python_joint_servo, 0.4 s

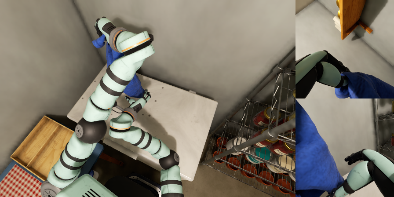R joints 85 -5 -31 95 43 -141 172, 545 128 341, 65 59 -48, 67 -74 0, 81, tips 13 -10 103, 18 89 104, 3 90 105. L joints 141 18 -61 11 52 -134 102, 582 227 622, 21 63 -74, -24 -70 -67, 0, tips 11 -30 105, 18 -41 105, 4 -42 106. Torso joints 197. Base. Camera 262 -120 966, 40 27 -88, 42 -90 -8
right.servo_j([1.491, -0.080, -0.541, 1.658, 0.745, -2.454, 3.007])
right.gripper.move(0.081)
right.move_thumb(0.013, -0.010, 0.103)
right.move_index(0.018, 0.089, 0.104)
right.move_middle(0.003, 0.090, 0.105)
left.servo_j([2.466, 0.314, -1.061, 0.194, 0.907, -2.343, 1.779])
left.gripper.move(0.000)
left.move_thumb(0.011, -0.030, 0.105)
left.move_index(0.018, -0.041, 0.105)
left.move_middle(0.004, -0.042, 0.106)
torso.move(0.197)
base.move(0.000, 0.000, 0.000)

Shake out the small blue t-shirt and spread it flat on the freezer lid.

right.servo_j([1.485, -0.088, -0.558, 1.644, 0.700, -2.417, 3.008])
left.servo_j([2.465, 0.313, -1.063, 0.194, 0.910, -2.343, 1.781])
left.move_thumb(0.015, -0.055, 0.095)
left.move_index(0.016, -0.026, 0.098)
left.move_middle(0.004, -0.034, 0.102)
